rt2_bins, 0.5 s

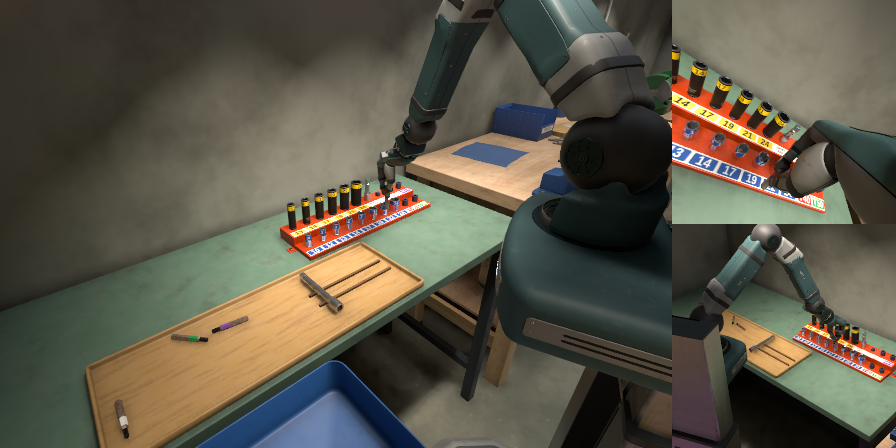R 491 -328 126, 2 2 -100, 75 -66 0, 0, tips 15 37 125, 16 58 126, 7 45 64. Base. Camera 147 557 554, 44 -75 -49, -87 -49 -3

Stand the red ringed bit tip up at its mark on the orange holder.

0 125 61 129 130 127 103 254 128 128 128 128 128 128 128 128 128 128 128 128
